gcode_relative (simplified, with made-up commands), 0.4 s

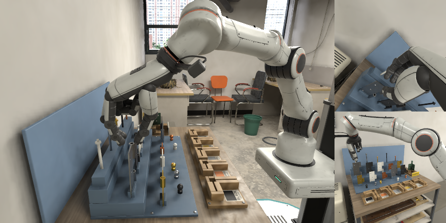R 751 350 162, 9 -18 -98, 100 1 9, 19, tips 21 46 177, 33 86 178, 9 87 178, -14 57 94, -30 55 85. Base. Camera 675 801 359, -3 -96 -29, -100 4 0

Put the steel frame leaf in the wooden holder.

G91 G1 X2.8 Y2.8 Z-45.3
